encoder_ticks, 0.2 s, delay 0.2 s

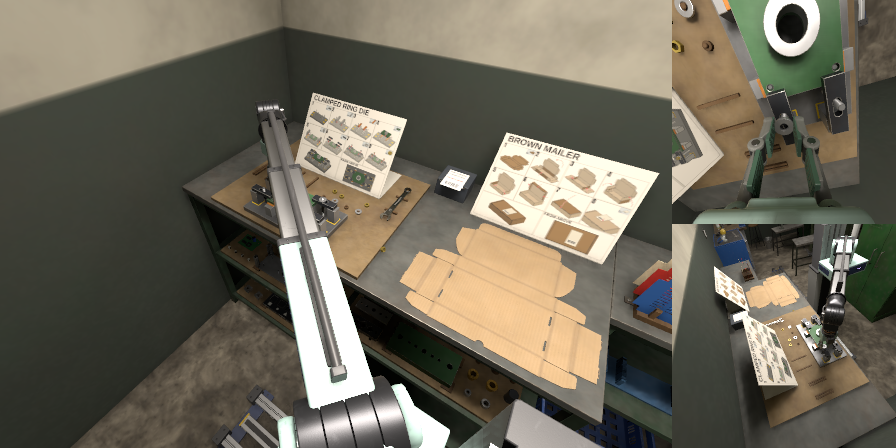R joints 40 95 202 200 0 -95 -25, 705 -557 134, 0 0 -100, 27 96 0, 23. Torso joints 658. Base. Camera 1 102 792, 41 -59 -70, -83 -56 0
2508,3128,202,200,2049,969,1765,23,658,0,0,2048

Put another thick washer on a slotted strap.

2508,3125,201,199,2050,973,1765,13,658,0,0,2048
